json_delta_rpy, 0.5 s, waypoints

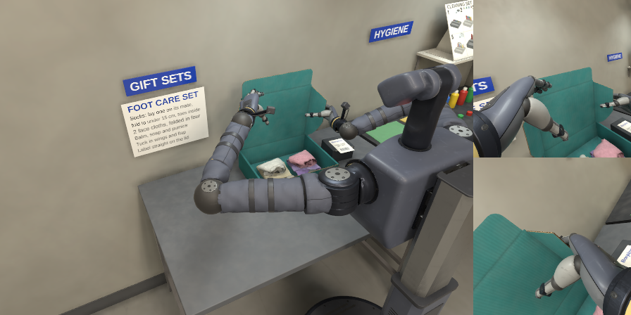R 667 -150 1090, 84 53 -7, 53 -85 0, 96, tips 16 -13 123, 21 106 124, 4 106 125, -13 107 122, -28 105 102. L 589 150 1209, 37 -69 -62, -75 18 -64, 96, tips 15 12 123, 21 -106 124, 4 -106 125, -13 -107 122, -28 -105 102. Base. Camera -423 731 1809, 74 -33 -58, -43 -90 -3

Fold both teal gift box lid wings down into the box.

{"right": {"position": {"x": 0.0, "y": 0.2, "z": -0.1}, "thumb": {"thumb_x": -0.4, "thumb_y": 0.5, "thumb_z": 0.0}, "index": {"index_x": 0.9, "index_y": -0.9, "index_z": 0.0}, "middle": {"middle_x": -0.2, "middle_y": -0.3, "middle_z": -0.1}, "ring": {"ring_x": 0.1, "ring_y": -0.2, "ring_z": 0.0}, "little": {"little_x": 0.1, "little_y": 0.5, "little_z": -0.3}}, "left": {"position": {"x": 14.9, "y": -19.3, "z": 29.2}, "rotation": {"roll": 15.3, "pitch": -8.6, "yaw": 7.0}, "thumb": {"thumb_x": 0.1, "thumb_y": 0.1, "thumb_z": 0.2}, "index": {"index_x": -0.1, "index_y": 0.6, "index_z": 0.3}, "middle": {"middle_x": 0.0, "middle_y": 0.3, "middle_z": 0.0}, "ring": {"ring_x": -0.1, "ring_y": 0.0, "ring_z": 0.0}, "little": {"little_x": -0.1, "little_y": -0.1, "little_z": 0.1}}}
